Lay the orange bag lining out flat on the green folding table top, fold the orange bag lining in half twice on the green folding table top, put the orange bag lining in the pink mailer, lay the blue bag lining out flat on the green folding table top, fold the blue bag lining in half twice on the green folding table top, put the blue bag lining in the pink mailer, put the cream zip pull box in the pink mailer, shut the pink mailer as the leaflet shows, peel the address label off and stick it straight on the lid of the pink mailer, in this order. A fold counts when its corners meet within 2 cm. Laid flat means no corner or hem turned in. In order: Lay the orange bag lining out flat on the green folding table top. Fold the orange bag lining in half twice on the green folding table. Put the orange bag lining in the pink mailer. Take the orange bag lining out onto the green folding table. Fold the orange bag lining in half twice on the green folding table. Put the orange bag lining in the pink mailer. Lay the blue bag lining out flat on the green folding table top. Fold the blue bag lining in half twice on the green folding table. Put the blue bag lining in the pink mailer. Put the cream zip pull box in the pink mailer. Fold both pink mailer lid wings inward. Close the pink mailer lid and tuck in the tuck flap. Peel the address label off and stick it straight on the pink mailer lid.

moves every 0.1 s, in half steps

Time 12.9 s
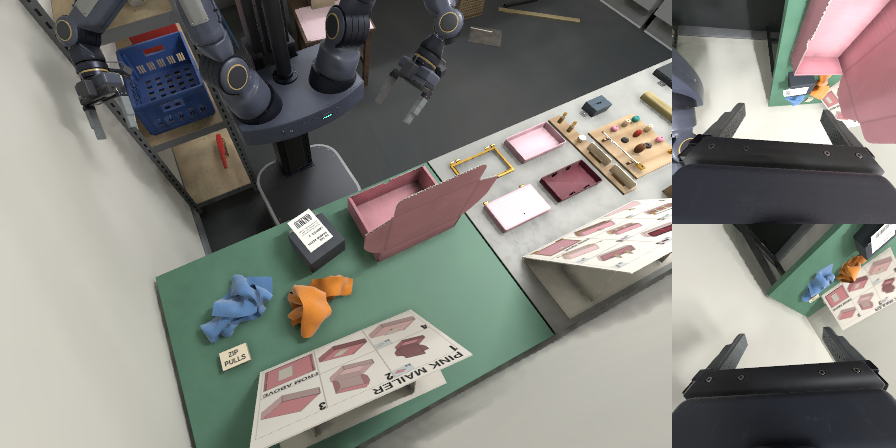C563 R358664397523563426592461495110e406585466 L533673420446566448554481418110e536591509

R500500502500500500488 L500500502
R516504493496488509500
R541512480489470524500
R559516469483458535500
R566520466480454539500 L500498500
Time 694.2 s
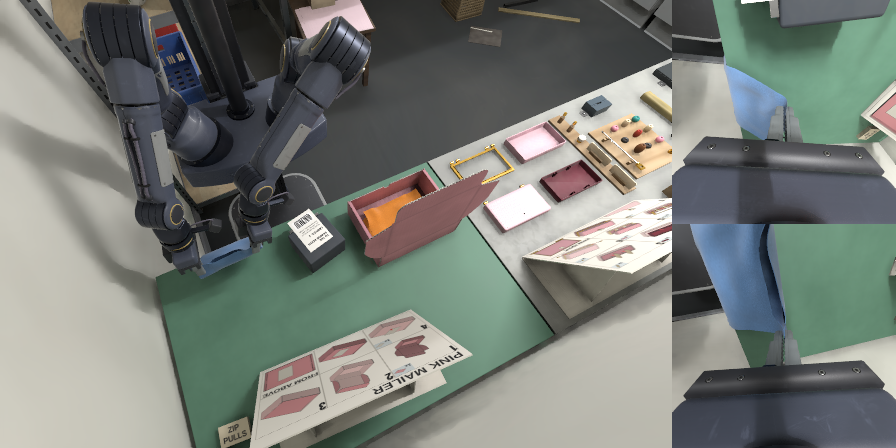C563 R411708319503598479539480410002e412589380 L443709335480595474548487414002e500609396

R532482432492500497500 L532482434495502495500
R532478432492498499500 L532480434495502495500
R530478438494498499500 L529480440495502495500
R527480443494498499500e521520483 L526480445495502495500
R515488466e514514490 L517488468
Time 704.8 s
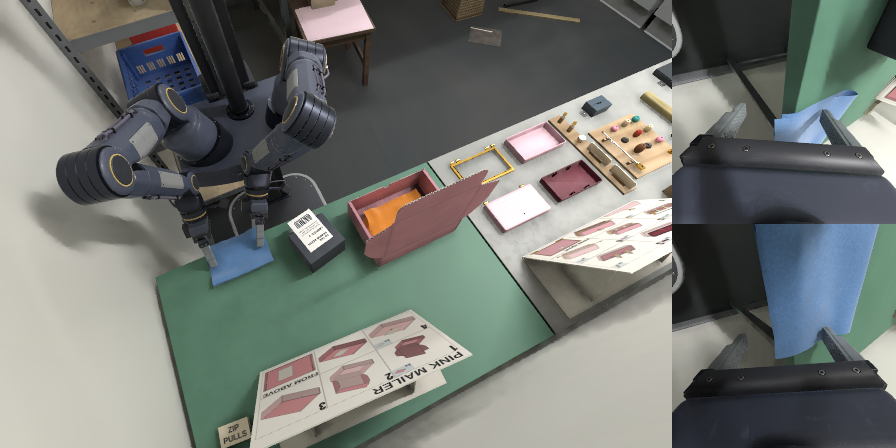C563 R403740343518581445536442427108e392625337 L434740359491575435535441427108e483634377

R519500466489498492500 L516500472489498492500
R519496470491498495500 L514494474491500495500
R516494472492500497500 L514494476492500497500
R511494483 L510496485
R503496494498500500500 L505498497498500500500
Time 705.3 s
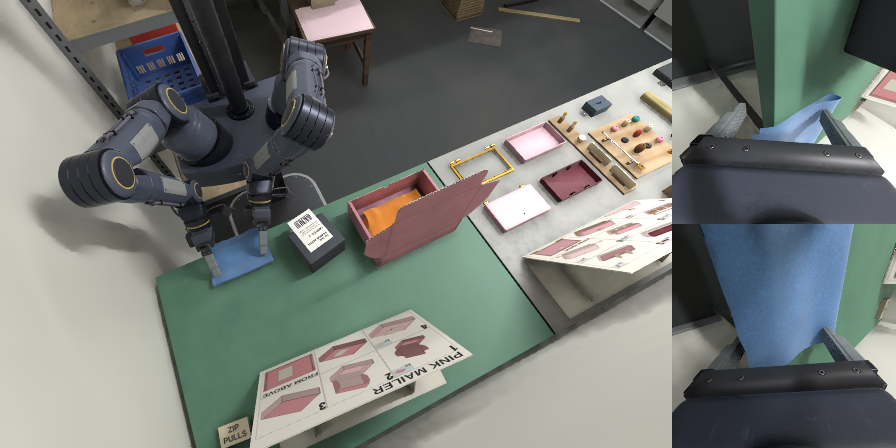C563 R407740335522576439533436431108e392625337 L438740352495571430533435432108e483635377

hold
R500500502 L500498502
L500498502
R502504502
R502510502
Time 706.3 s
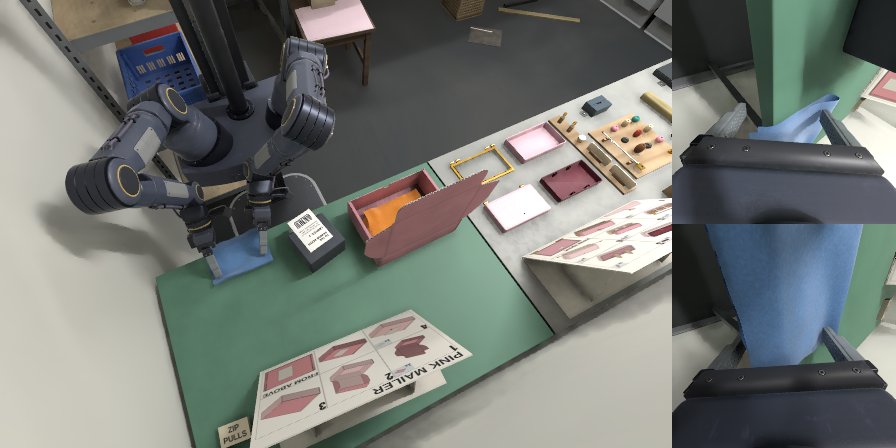C563 R407742336522576439533435432109e393629336 L438740352495571429532434432108e483635377

R499482504 L500494502
R502472498500500500500 L500484502
R502466498498500500500 L502474500
R502464498 L502472500
R502466500498500500500 L502470500
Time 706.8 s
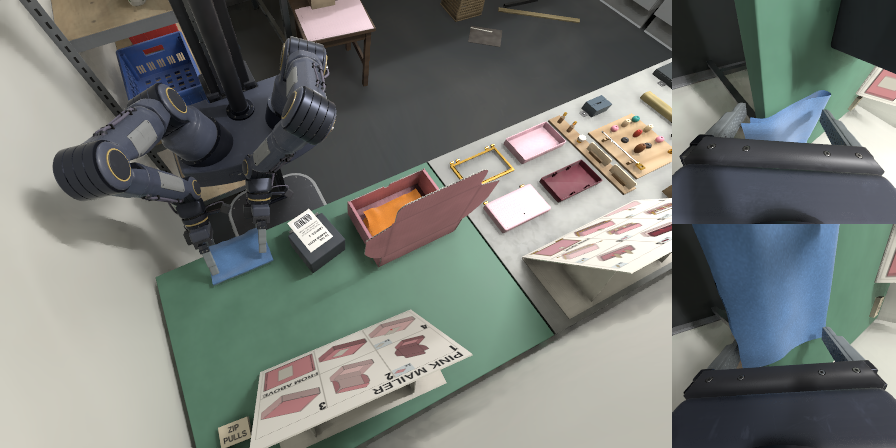C563 R407736336522576438533435431108e392620340 L438735352495571429532434432108e484631378

R502470500 L500472502
R500472500 L500474502
R500474502 L500476502
R500474502 L502476500
R502476502 L502476500500500502500
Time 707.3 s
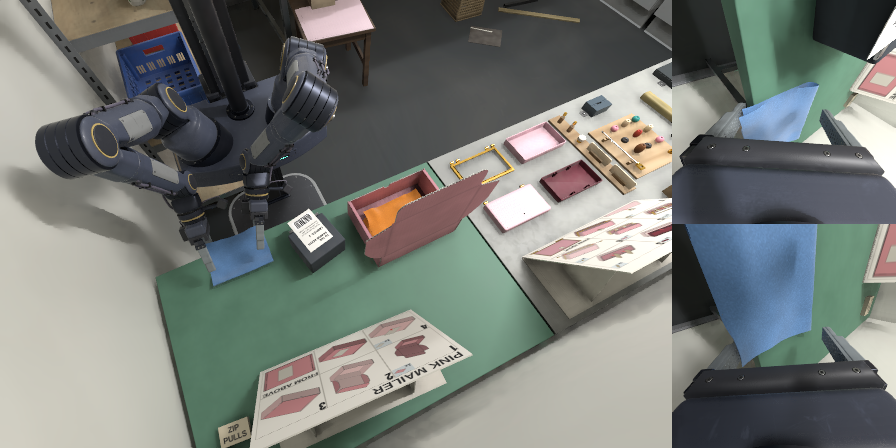C563 R407729336522575438533435432108e390612345 L438729352495571429532434432108e485624381

R502476500 L500476502
R502478500502500500500 L502478500502500502500
R500480500 L500480500
R500488500502500500500 L502488500
hold
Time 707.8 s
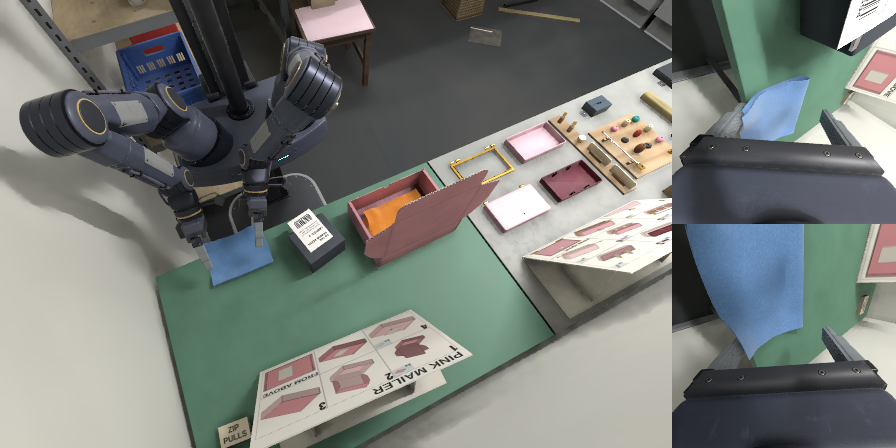C563 R407724335522576439533435431108e387604351 L438724351493571430533435431108e487619384

hold
hold
R502500502500500500487 L500498502502500500488
R500500502500500502475 L500500502502500500475
R499502506502500502500 L499502504
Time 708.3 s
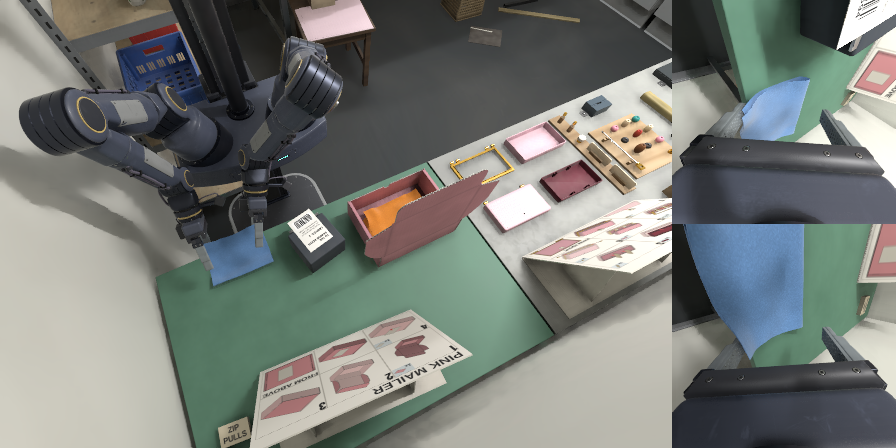C563 R407724335521577439533436431103e388604351 L438725351493572431533436431105e487619385

R497506510502500500462 L499506510500500500463
R496510512 L496508512502500500500
R496510512502500500477e496516485 L494510511502500500475
R496508512e498514488 L494510511
R494508513500500502487e500514488 L496508512502500502487
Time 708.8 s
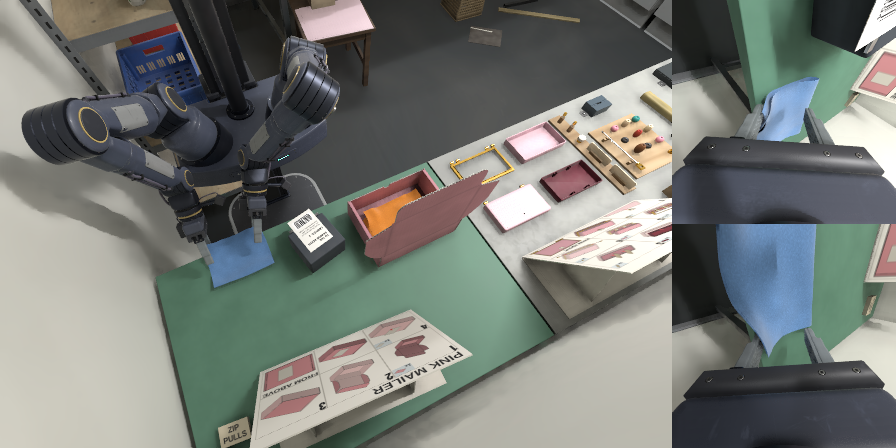C563 R406727338521578441533437430051e387607348 L437727354493573432533437430051e485621383

R496508514e504514488 L496508514
R496508512502500500488e503512490 L496508512502498500488
R496508512e503512490 L494508513
R496508514502500500487e503514490 L496508512500500500487
R496508514 L496508512
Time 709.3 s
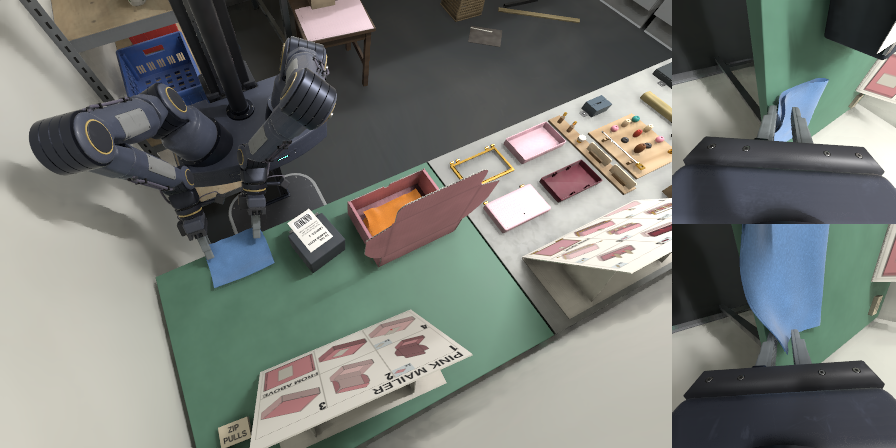C563 R404729340521579442534438429020e388611345 L435729356493573432534438429020e484624382

R496508512502500502489 L496508512502500502489
R494508511 L494508513
R496508512 L496508514
R494508513 L496508514502500500500
R496508514502500500500 L496508512
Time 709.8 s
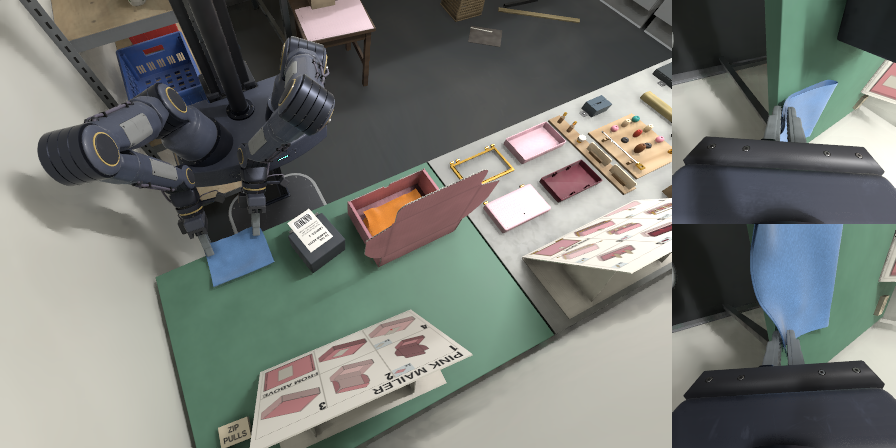C563 R403732343520579442534439428008e389615342 L434732359492574434535440428008e483626380

L497504508
hold
hold
R500498502500500500495 L502498502500500500495
hold
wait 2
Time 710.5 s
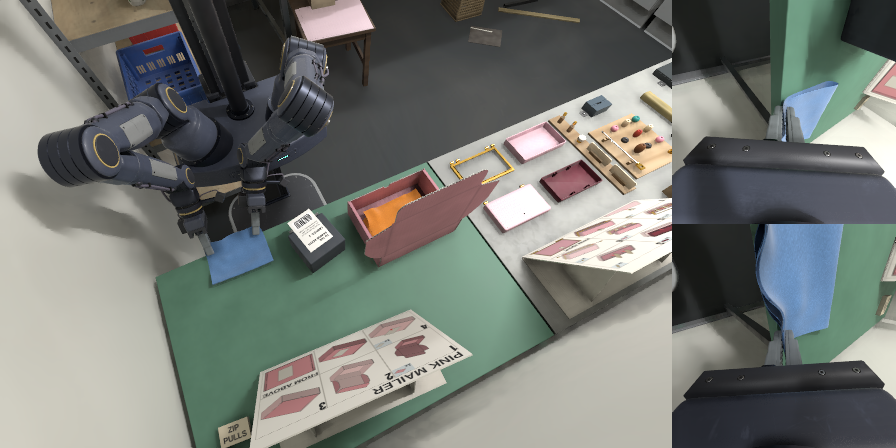C563 R403732343520580443534440428003e389616342 L434732359493574433535439429004e482627380

hold
hold
L499506504
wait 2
R502484498504500503500 L502486498506500501500
R503464494508498503500 L505468493512498502500
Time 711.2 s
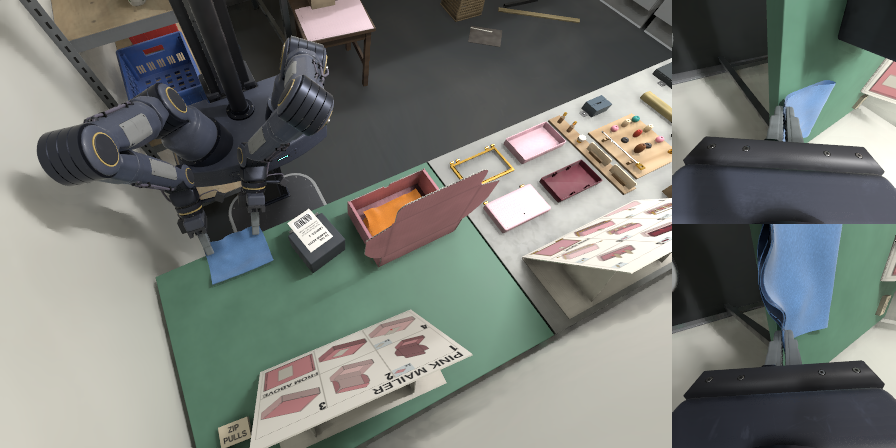C563 R403731343520580444535440427003e389613344 L434731359493575434535440428003e483625381

R505450493510498503500 L507454491514498502500
R505444493511498506500 L508444489512498502500
R509438491511500506500 L512438490512498502500
R509434491512500504500 L512434490512498502500
R509438493512500504500 L511438494512498504500
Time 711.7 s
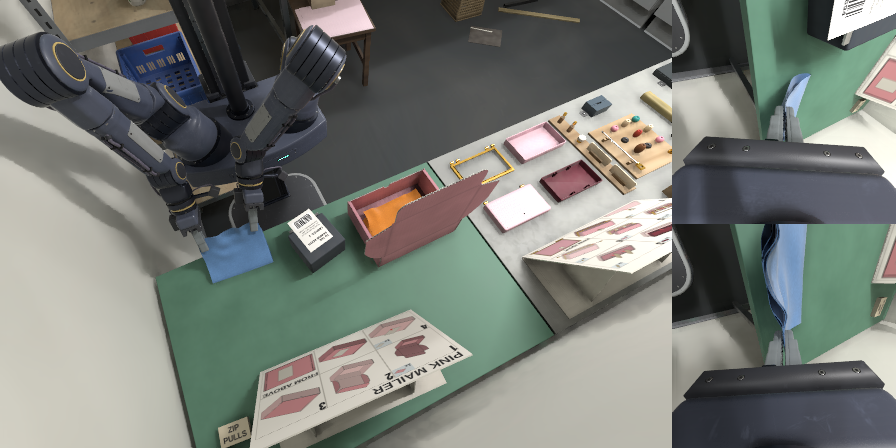C563 R405717340517586452538449423003e382589368 L437717356492582443537449423003e489607393

R509444495510500503500e482452594 L509444495510498503500
R511448496508500503500e498464583 L509450495508500503500
R509454497508500503500 L509452495506500503500
R509460497508498503500 L509458495506500503500
R509462495506498503500 L507462497506500503500
